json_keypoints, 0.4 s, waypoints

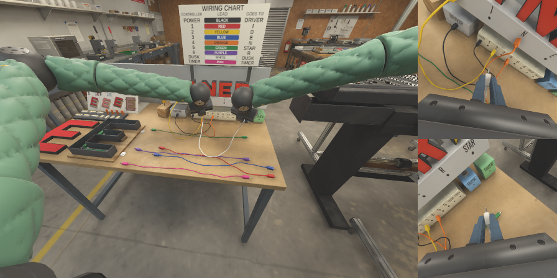R 793 -81 1000, 61 -18 -77, -44 -89 -13, 12. L 829 152 999, 63 11 -77, 33 -93 13, 12. Base. Head 8 38. Camera 149 13 1372, 77 11 -62, 14 -99 0
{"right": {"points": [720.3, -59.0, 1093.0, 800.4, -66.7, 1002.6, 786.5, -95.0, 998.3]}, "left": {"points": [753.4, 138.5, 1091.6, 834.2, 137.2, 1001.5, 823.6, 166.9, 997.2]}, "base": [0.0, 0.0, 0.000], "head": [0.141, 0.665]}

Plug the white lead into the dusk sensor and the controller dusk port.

{"right": {"points": [817.5, -130.4, 1063.5, 895.6, -108.4, 974.5, 894.6, -128.1, 971.0]}, "left": {"points": [818.4, 21.7, 1062.3, 896.4, -0.4, 973.3, 895.5, 19.2, 969.9]}, "base": [0.1, 0.0, 0.000]}
